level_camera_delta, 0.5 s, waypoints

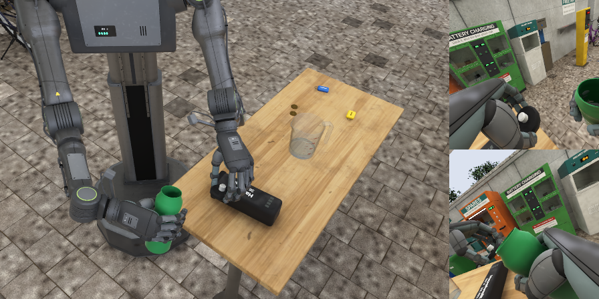R -74 879 630, 73 41 54, 63 -11 -77, 19, tips 19 34 145, 25 75 147, 5 67 148, -15 74 143, -33 97 129. L 45 836 672, -17 95 -28, -55 14 82, 53, tips 18 -21 148, 25 -92 149, 5 -91 149, -15 -83 145, -33 -86 130. Camera 1042, 5 71 70, 100 -6 0

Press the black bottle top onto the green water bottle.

R500499500500500500485t501537487i500489497m501492497r500494499l500499500 L395420480488525501485t505453484i499529492m500517495r500500500l500500500
